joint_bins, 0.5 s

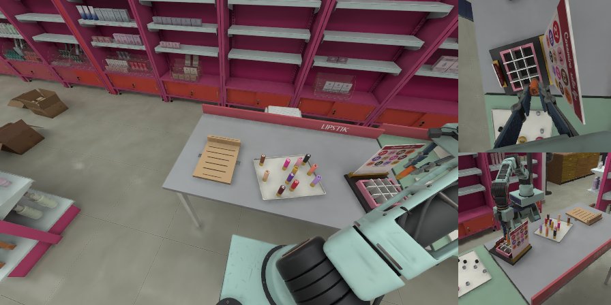R joints 51 52 11 53 -9 75 -148, 476 -474 173, -1 0 -100, 96 27 -1, 19. Torso joints 361. Base. Camera -5 151 672, 62 14 -77, 22 -98 0

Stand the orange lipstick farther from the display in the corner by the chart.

128 137 127 121 127 125 127 0 128 128 128 128
